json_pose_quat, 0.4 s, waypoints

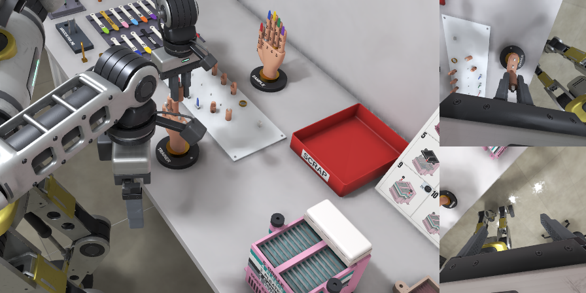R 296 -274 1157, 0 0 -100, 0 -100 0, 110. L 379 116 1007, 0 0 -100, -89 -46 -1, 16. Base. Camera 334 -767 1758, 11 68 -72, 99 -10 6
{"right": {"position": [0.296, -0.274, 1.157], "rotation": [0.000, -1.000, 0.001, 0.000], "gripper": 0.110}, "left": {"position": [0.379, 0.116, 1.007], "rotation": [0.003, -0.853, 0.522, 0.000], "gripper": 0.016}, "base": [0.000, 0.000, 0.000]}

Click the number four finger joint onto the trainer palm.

{"left": {"position": [0.380, 0.116, 0.981], "rotation": [-0.001, -0.850, 0.526, -0.003], "gripper": 0.000}, "base": [0.000, 0.000, -0.001]}
